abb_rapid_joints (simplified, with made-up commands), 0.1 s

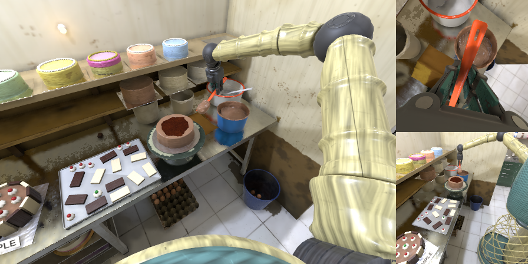R joints 118 38 44 78 98 68 -89, 928 -418 1145, 18 -28 -94, -85 -53 -1, 18. Torso joints 787. Base. Camera 129 -28 1641, 69 -23 -69, -32 -95 0
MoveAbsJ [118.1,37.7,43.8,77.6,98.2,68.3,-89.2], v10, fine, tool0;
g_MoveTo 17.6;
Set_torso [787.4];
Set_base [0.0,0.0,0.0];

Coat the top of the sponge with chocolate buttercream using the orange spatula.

MoveAbsJ [117.6,36.9,45.8,79.4,102.4,69.9,-87.0], v300, fine, tool0;
g_MoveTo 0.2;
